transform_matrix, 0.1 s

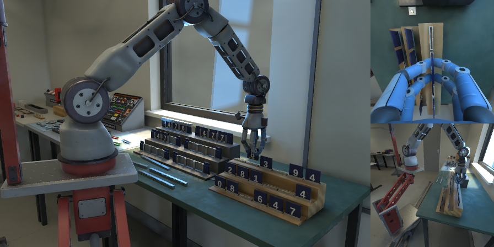R 299 -605 147, 0 -1 -100, 43 -90 1, 0, tips 18 -7 146, 18 8 146, -18 9 146, -18 -6 146. Base. Camera -746 -1 516, 93 -29 -22, -30 -95 0
matrix: 0.903 0.430 0.000 0.299 0.430 -0.903 -0.006 -0.605 -0.003 0.005 -1.000 0.147; gripper: 0.000; thumb: 0.018 -0.007 0.146; index: 0.018 0.008 0.146; middle: -0.018 0.009 0.146; ring: -0.018 -0.006 0.146
base: 0.000 0.000 0.000

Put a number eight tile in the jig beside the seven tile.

matrix: 0.903 0.430 0.006 0.317 0.430 -0.903 0.005 -0.596 0.008 -0.002 -1.000 0.184; thumb: 0.018 0.004 0.141; index: 0.018 -0.007 0.138; middle: -0.018 -0.006 0.139; ring: -0.018 0.009 0.139
